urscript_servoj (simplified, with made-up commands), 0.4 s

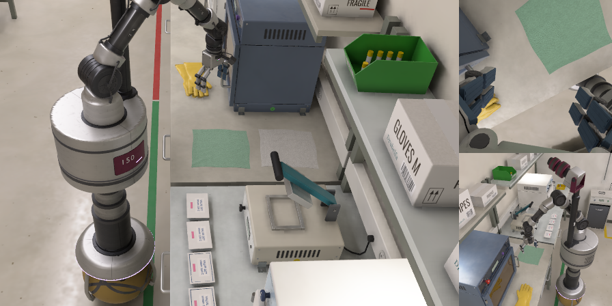R joints -77 34 103 0 43 77, 139 464 1108, 0 0 -100, 0 -100 0, 120. Torso joints 222. Camera 1221 -853 2261, -44 60 -67, 76 64 8
servoj([-1.3406, 0.5897, 1.8020, -0.0002, 0.7498, 1.3410])
rq_move(0)
set_torso([0.222])

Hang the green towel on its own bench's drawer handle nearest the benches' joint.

servoj([-1.3205, 0.5872, 1.8351, -0.0002, 0.7188, 1.3204])
rq_move(85)
